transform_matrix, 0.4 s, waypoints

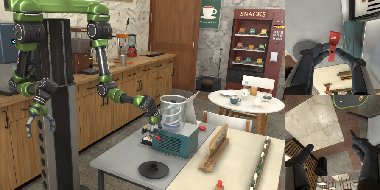R 268 -284 1032, 18 0 -98, 3 100 1, 100, tips 0 -59 145, 12 58 147, -12 58 146. L 497 330 903, 1 3 -100, 3 100 3, 10, tips 0 14 144, 12 -13 147, -12 -14 147. Base. Camera 1527 -826 1623, -68 68 -29, 70 71 3
right matrix: -0.984 0.030 0.178 0.268 0.031 1.000 0.001 -0.284 -0.178 0.007 -0.984 1.032; gripper: 0.100; thumb: 0.000 -0.059 0.145; index: 0.012 0.058 0.147; middle: -0.012 0.058 0.146
left matrix: -0.999 0.031 0.011 0.497 0.032 0.999 0.027 0.330 -0.010 0.027 -1.000 0.903; gripper: 0.010; thumb: 0.000 0.014 0.144; index: 0.012 -0.013 0.147; middle: -0.012 -0.014 0.147
base: 0.000 0.000 0.000

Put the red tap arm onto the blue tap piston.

right matrix: -0.983 0.030 0.179 0.268 0.031 1.000 0.000 -0.284 -0.179 0.006 -0.984 1.032; gripper: 0.101
left matrix: -0.981 -0.196 0.000 0.381 -0.196 0.981 0.003 0.397 0.000 0.003 -1.000 1.013; gripper: 0.000; thumb: 0.000 -0.006 0.135; index: 0.012 0.004 0.139; middle: -0.012 0.002 0.140
